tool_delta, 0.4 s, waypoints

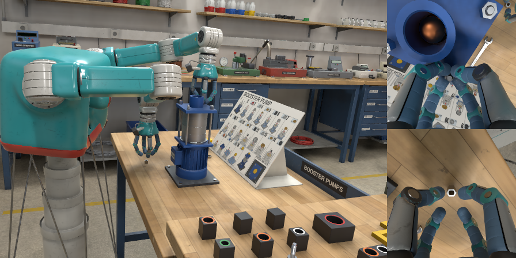R -147 455 1238, 0 100 0, -38 0 93, 28, tips 0 -21 123, 20 0 123, 0 21 123, -20 0 123. L 47 229 1197, -5 99 -9, -100 -5 -3, 7, tips 0 8 121, 10 0 122, 0 -13 123, -10 0 122. Base. Camera 498, 2 27 96, 100 -7 0

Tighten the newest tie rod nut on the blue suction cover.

R499500500500500500501t500500500i500500500m500499500r500500500 L499495498496509500509t500507500i506500500m500495500r494500500 B500500500
